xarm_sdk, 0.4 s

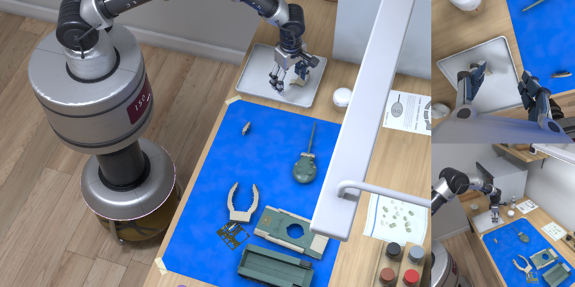R 571 208 81, -1 0 -100, -54 -84 1, 81. Camera 913 -1026 1657, -25 50 -83, 94 34 -8
arm.set_servo_cartesian([570.9, 208.3, 80.5, 179.7, 0.3, -32.9])
arm.set_gripper_position(577)

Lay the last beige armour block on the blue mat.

arm.set_servo_cartesian([605.1, 270.5, 68.5, 180.1, 0.2, -9.7])
